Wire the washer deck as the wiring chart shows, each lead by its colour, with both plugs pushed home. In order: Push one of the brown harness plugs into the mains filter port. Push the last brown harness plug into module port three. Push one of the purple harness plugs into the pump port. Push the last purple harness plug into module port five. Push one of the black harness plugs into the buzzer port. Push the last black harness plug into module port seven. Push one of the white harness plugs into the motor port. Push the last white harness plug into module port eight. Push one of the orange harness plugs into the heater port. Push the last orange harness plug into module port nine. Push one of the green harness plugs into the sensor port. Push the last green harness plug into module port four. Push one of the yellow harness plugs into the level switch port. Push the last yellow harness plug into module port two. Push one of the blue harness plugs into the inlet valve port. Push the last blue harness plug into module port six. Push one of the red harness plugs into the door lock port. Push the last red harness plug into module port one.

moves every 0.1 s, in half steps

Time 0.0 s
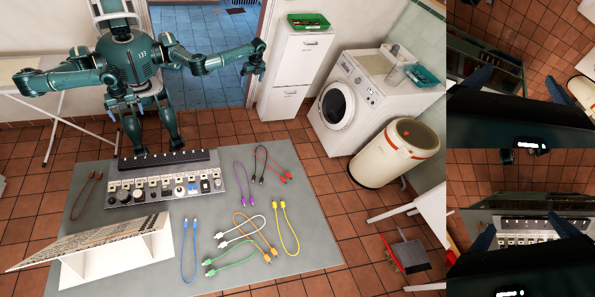C555 R404686410500600499591500541110e330642407 L550695489500600499591500540110e482652463

hold
R500496500 L500496500
R500484500e500484500 L500484500e500484500
R500476500e500474500 L500476500e500474500
R500480500e500478500 L500480500e500478500
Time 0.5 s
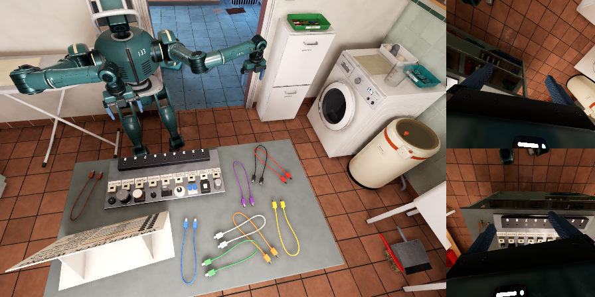C555 R404682410500600499591500541110e330639407 L550692489500600499591500540110e482649463

hold
hold
R500500500 L500500500
hold
hold
R496504498501510502460 L483488510503512498460
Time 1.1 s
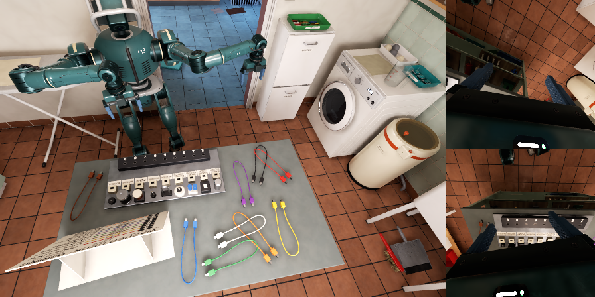C555 R404682410500600499592500540110e330638407 L550691489500600500592500539110e482648463

R489508495504522502460 L464476522506524495460
R482514493506538501460 L437462536514534492460
R481518491507548502460 L415452547522540489460
R481518491507548502460 L402450552529532489460
R484516492506544501461 L397452553533518488461
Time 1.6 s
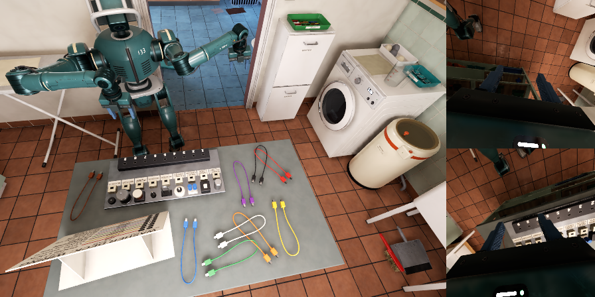C555 R400686409499600504600501507070e326640407 L533681499510599513599488512070e465646455

R489514491506540501500 L395456552538502487500
R490510490504536499500e484498502 L391456555542488489500e422566468
R491510492504532499500 L389458552544474492500e453608473
R492508493504530499500e491500502 L384458548547464493500e484636485
R494508492504530499500 L379458541548454495500e514644502
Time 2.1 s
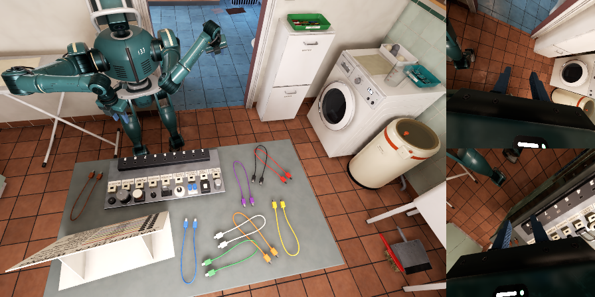C555 R397689406502600509597501474040e322640407 L503670513515585550595473517040e448667448

R496506491502528499500 L376456534549446499500e537632517
R496506491502526499500 L376456527548438505500e539600523
R494506492503526498500 L378454520544432510500e546578526
R493504490503526498500 L383454509538432512500e549554526
R494504492503522500500 L418468500525450511500
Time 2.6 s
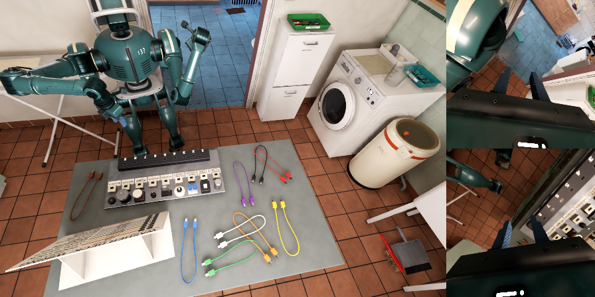C555 R396690404506599511587500451040e318641407 L471658520476558578577463552040e458692453

R496502495503514500500 L466486498512476506500
hold
hold
hold
L473478490511486505500
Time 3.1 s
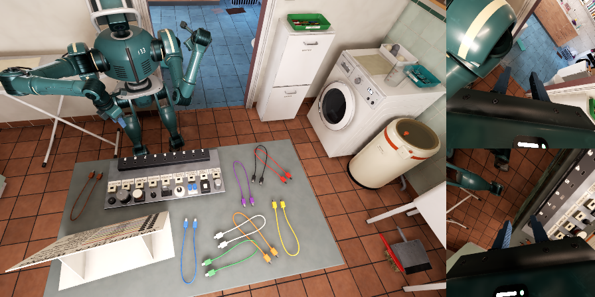C555 R395691403506599512584501445040e318642408 L466656520465553578572462558040e459693454

L443458480523470508500
L428450466526462508500
L423450452528458507500e504510505
L418454431526450505500e522520513
L415462411527442503500e539524523
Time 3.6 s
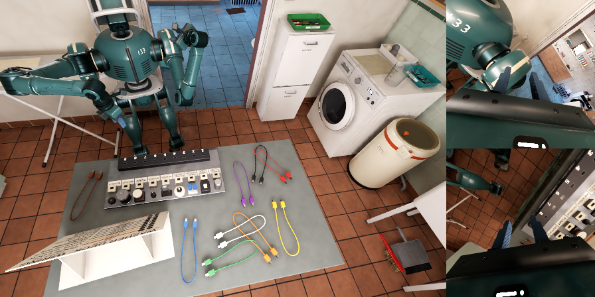C555 R395691403506599512584501445040e318642408 L446643507433532568549450572040e462696456

L419476386523432498500e568528539
L426492361520424493500e605526562
L449518342514418482500e639508589
L480540331510414473500e647482606
L524558336503414463500e643454621
